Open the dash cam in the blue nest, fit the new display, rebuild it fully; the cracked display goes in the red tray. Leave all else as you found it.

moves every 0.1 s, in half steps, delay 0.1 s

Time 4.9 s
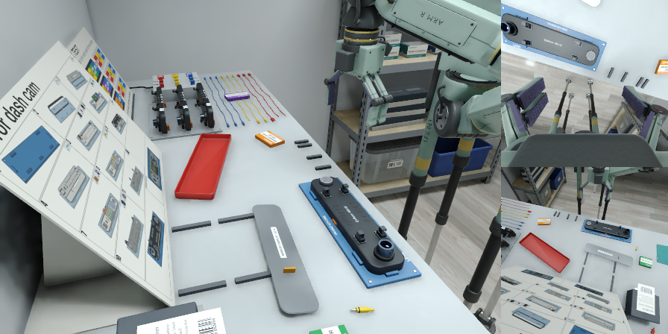C531 R549576429500600500448500585120e619549383

hold
B502502495
B507507482
B514513465
B521518449
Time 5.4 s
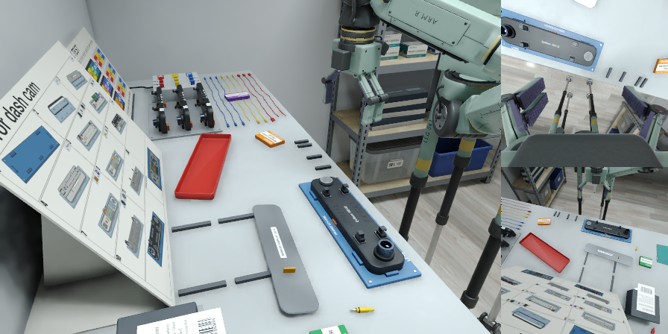C531 R547576431500600500450500587120e617549382

B525521439
B526522437
B524521440
B520517449
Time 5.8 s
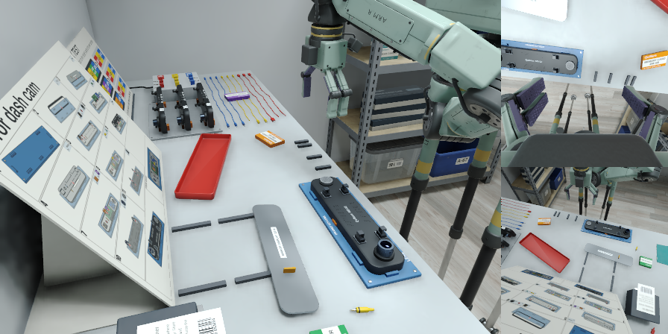C531 R534576442500600500467500594120e595549382

B515513462
B508506481
hold
hold
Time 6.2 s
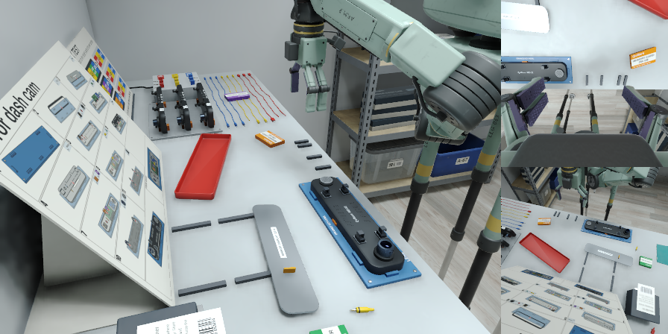C531 R527576449500600500476500597120e580549384

hold
hold
hold
R500500497500494500497
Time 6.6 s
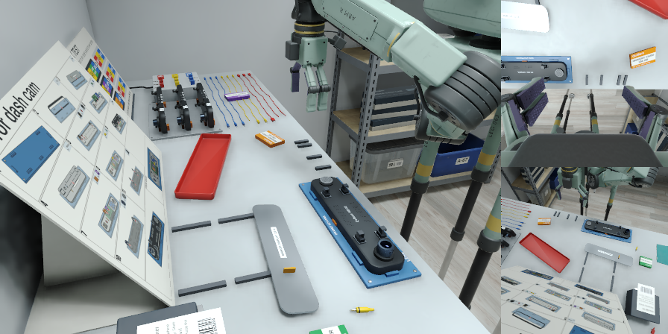C531 R528576449500600500475500597120e581549384

R507506482500462500500
R514514463500426500494
R518518453500404500500e566486483
R516518449500394500496e563494483
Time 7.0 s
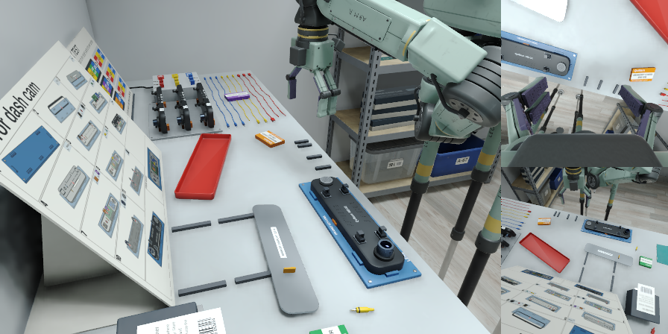C531 R530578444500600500442500582114e587547383

R518518447500392500500e553508479
R519518449500392500496e552510481
R519518449500392500500e549510484
R518520447500392500496e552508486
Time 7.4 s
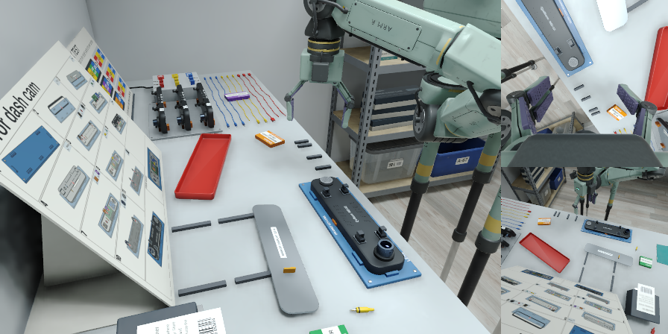C531 R533582433500600500401500516107e599548379

R518520447500390500500e544518484
R518518447500392500496e542520485
R518518447500392500500e537526485
R519518449499394499500e538522487
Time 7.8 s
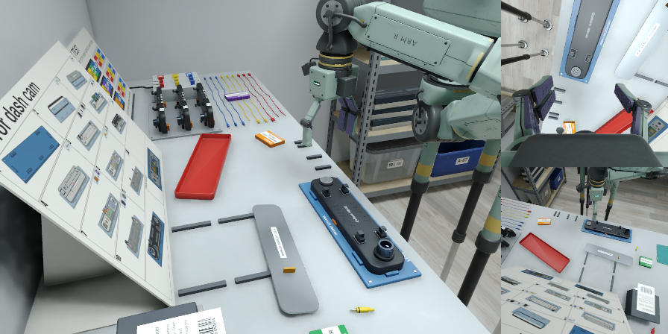C531 R537586421499600500421500439100e610551376

R518518450500394497500e541514492
R519520449500392500495e544512495
R519520449500394500500e545510496
R519518449500392500496e545508499
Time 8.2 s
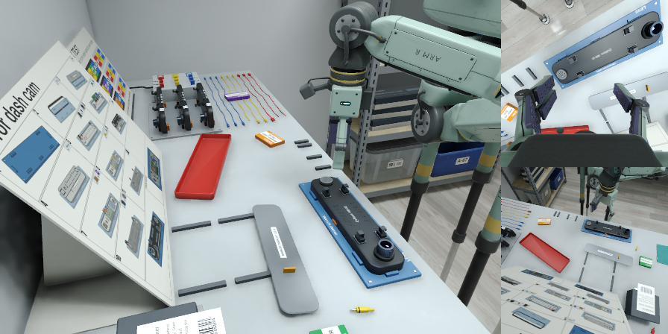C531 R541590412500600500478500402097e618555373

R518518450500394500500e540506502
R516518449499394499500e537506502
R518518447499390499500e540502505
R518520447500390500495e540504505
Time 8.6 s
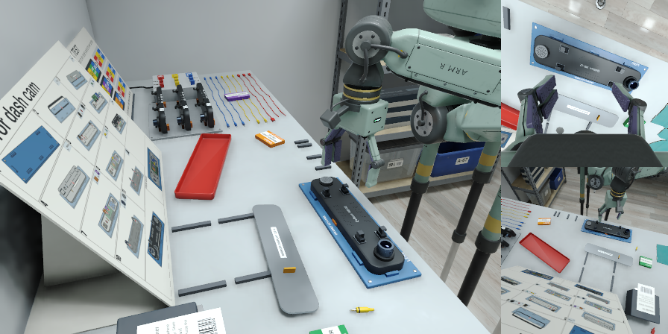C531 R545594400500600500563500422093e627557374

R518518447499390501500e540496511
R519518449500394500496e533508504
R519518452499398499500e528506505
R515516456500408500500e526492511
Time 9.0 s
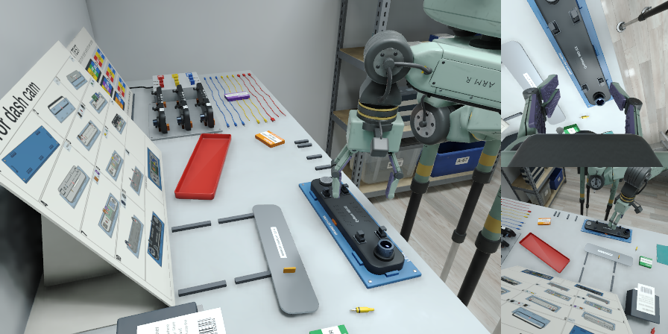C531 R549598388500600501600500491086e636557375

R508508474500444500500
R504502493500480500500
hold
R500500500
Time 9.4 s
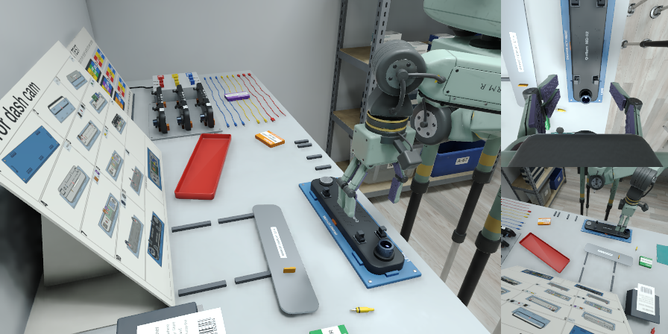C531 R551600384500600500597500526086e639556377

hold
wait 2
R493510530500502500497e490508493
R488522561500504500492e476526482
R484540582e467528479
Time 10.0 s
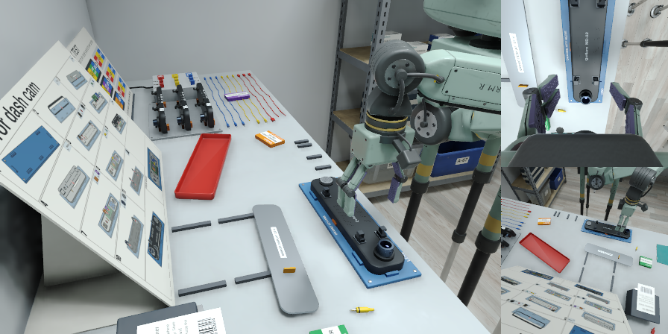C531 R551600384500600500597500525086e639557376

R484556582500504500497e464518485
R488566558e476516488
R495564528e490520490
R500550508e498520493
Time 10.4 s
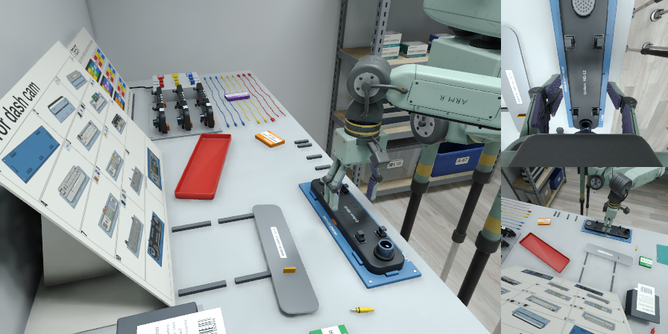C531 R547612402500600499597500522077e632561372

R500532503
R500512500
R500504500
hold
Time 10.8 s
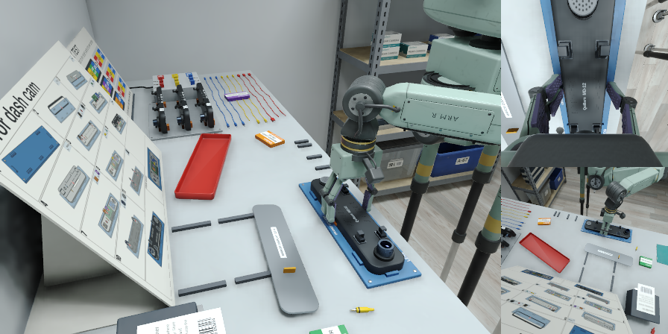C531 R547619403500600500597500522077e632564371

R500500500500500500460
R500500500500500500460
R500500500500500500460
R500500500500500500460
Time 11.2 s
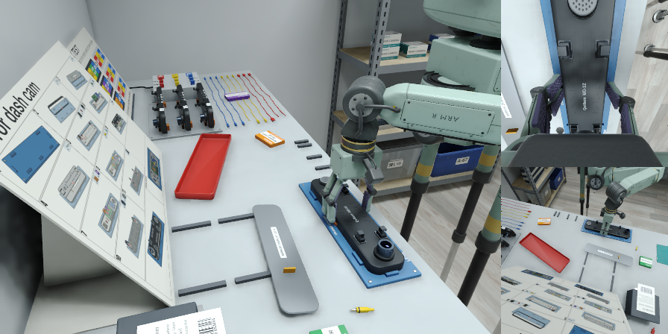C531 R547620403500600500597500522074e632564371

R501500499500500500490
R501502499500500500490
R501502499500500500490
hold
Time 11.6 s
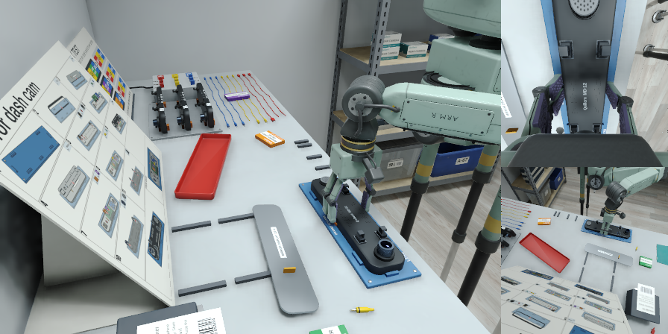C531 R547619403500600500597500523070e631564371

hold
hold
R501506499501502501500
R500508497504504501500
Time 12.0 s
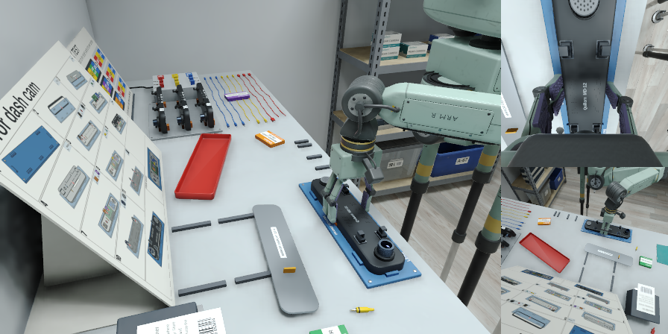C531 R547619403501600500597499523070e631564371

R500510497506506503500
R501508496509506503500
R501508496510508504500
R501508496510508504500
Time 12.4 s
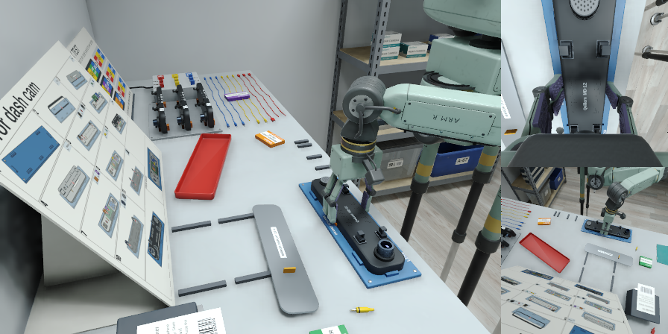C531 R547619403501600502597499523070e632565371

R501508496510508504500
R501508496510510504500
hold
hold
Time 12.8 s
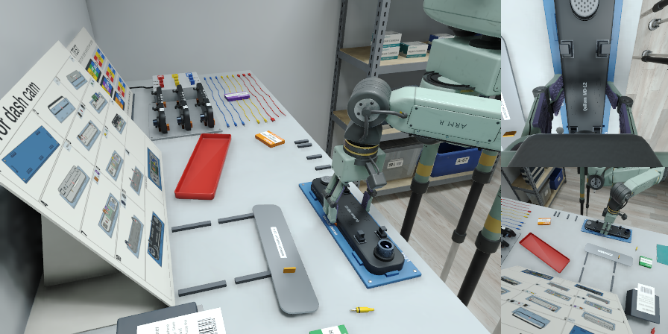C531 R547619402498600508598500522069e634567371

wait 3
R500504497500504500500
R500498500500500500500
R500490500
R500482500
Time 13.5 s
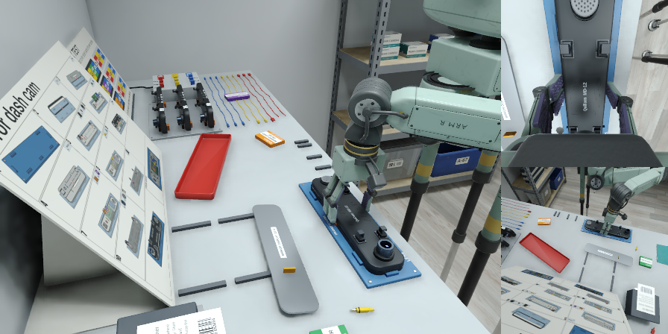C531 R547619402498600508598500522069e634567371

R500476500497498500500
R497474500
R491474497500500500500
R482478496
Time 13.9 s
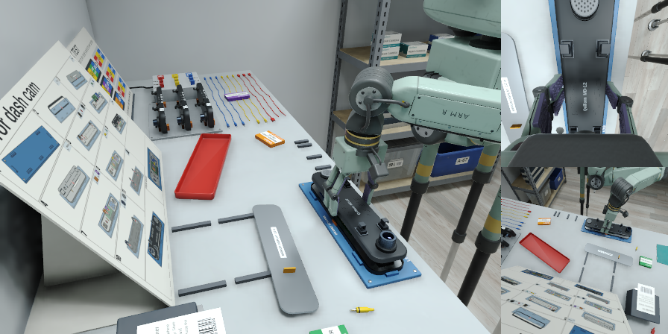C531 R547614402498600507597500523069e634565372

R462484491
R442490488
R419494483
R406498479e409498496
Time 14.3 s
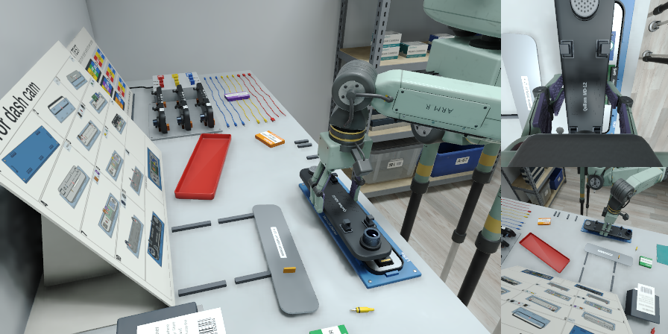C531 R539611401499600508598499522069e626562371

R396500478e404502499
R398502479499498501500e407502504
R399500478e410502510
R396500478
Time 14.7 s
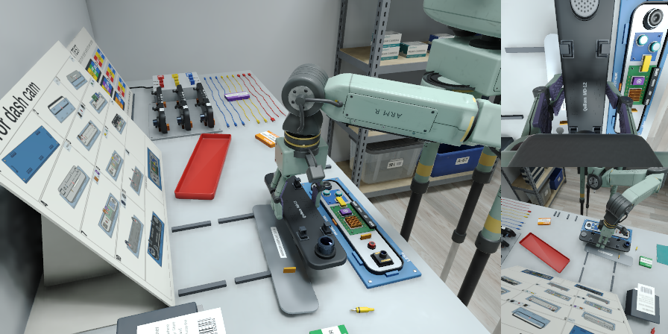C531 R516611396500600508597499523069e606562371

R396500478
R399498478
R399500478
R396502478
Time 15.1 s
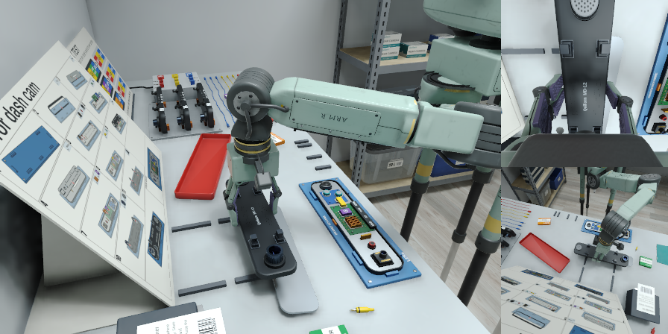C531 R496610391500600508597499523069e585563375

R398504479
R403508479
R416526483
R436544486
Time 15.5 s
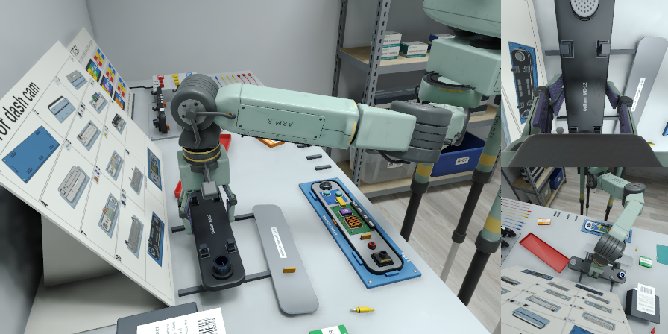C531 R475611387499600508597499523069e564566385

R464542491
R486532495
R499522499499498501500
R501522499
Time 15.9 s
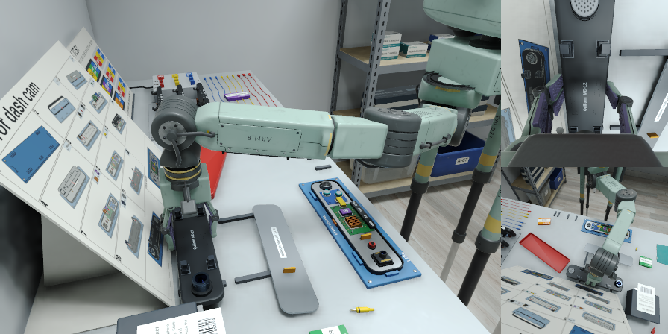C531 R466620385499600507597500523069e556571391

R501514499
hold
hold
hold
hold
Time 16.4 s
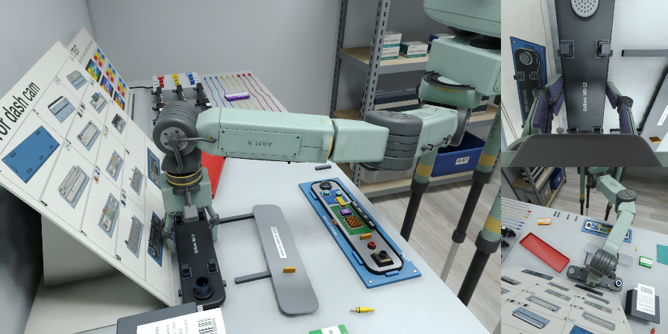C531 R466622385499600507597500524069e556572390

hold
R500502500500500500510
R500500500500500500509
R500500500
hold
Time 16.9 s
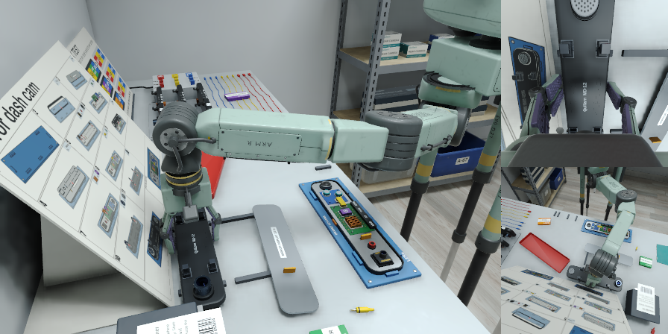C531 R466622385499600507597499524079e556572390

R499498499
R500484500
R500470500
R500460500
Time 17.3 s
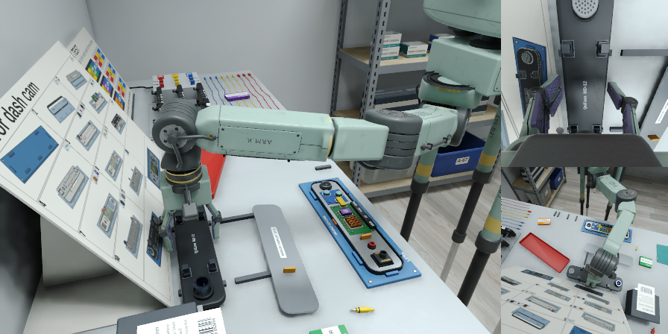C531 R466620385499600507597499524079e556572390

R501458501
R509464503
R516476504500502500500
R530486504500508500500
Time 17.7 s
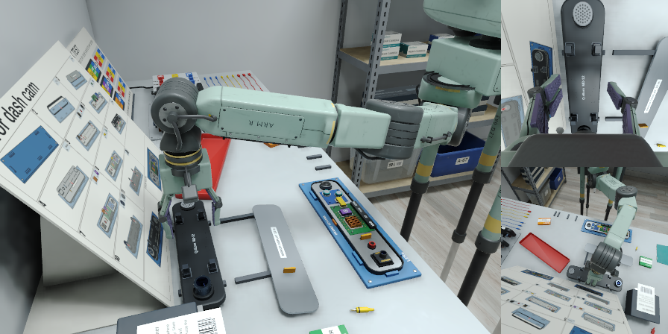C531 R467612385499600507597500524079e556568392

R541490506500520500500
R545494508500554500500
R547498509501586499503
R552502509501602499500
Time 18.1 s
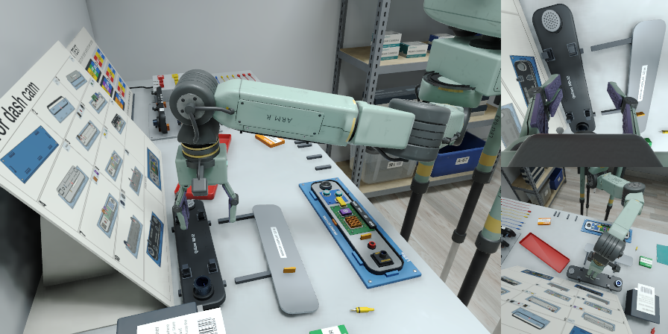C531 R476610387500600507600500495079e564566386

R558500509501604499504
R561498509500604500500
R562498510500604500500
R565500510501604499500
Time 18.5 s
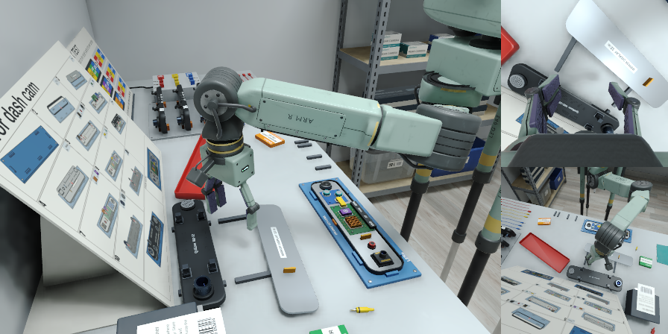C531 R489610389505600504568500426083e572566380

R564500512501602499503e549494478
R564502512501606499500e552490481
R565500510500604497500e552500481
R564500509501602499500e552504481
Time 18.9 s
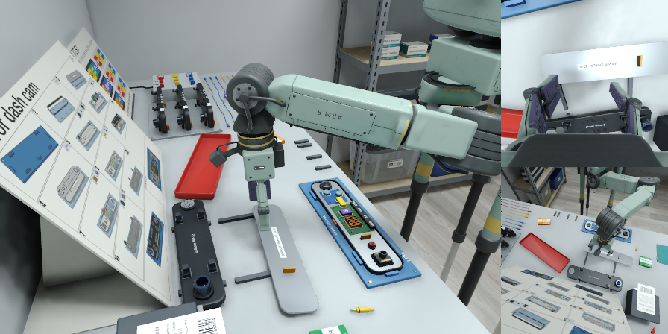C531 R502610391507600499497500400086e584566375

R565500510501606499503e562490485
R567500512503606500500e562496485
R567500512504602499500e562506485
R567500512506604497500e565504488
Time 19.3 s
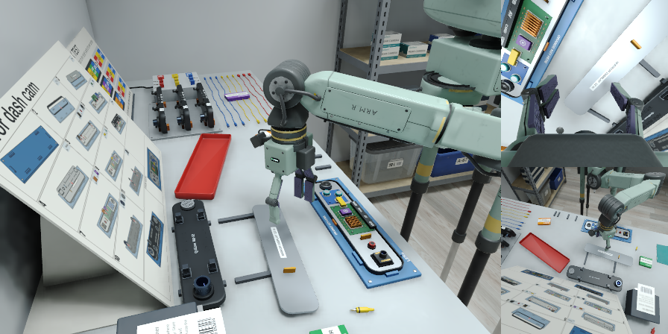C531 R515610393505600495434500424089e597565371

R567500512506602497503e568496493
R568500513504602499500e569500495
R568500513504604499500e571498499
R568500513506604497500e568508499
